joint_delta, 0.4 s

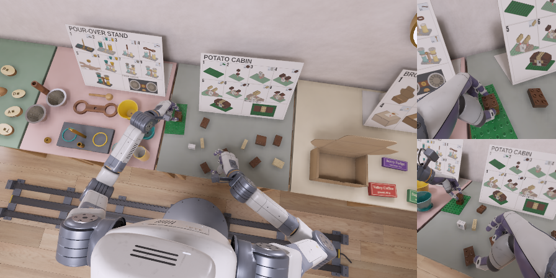R joints 5 44 -46 137 11 -62 76, 367 -69 922, 0 50 -87, 100 -1 -1, 40, tips 15 9 124, 15 84 125, 6 44 74, -10 40 66, -22 39 59. L joints 15 24 -23 95 32 -54 36, 579 141 855, 3 -47 -88, -100 -7 0, 15, tips 15 -26 124, 16 -67 126, 6 -45 63, -10 -43 56, -22 -42 51. Torso joints 783. Base. Camera 198 -68 1904, 26 4 -96, 15 -99 0

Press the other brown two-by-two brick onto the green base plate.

R500500500500500500500499t500500500i501500500m500500499r500500499l501500500 L489495502505482504512486t501484496i502515496m500500500r500500500l501501500 B500500500
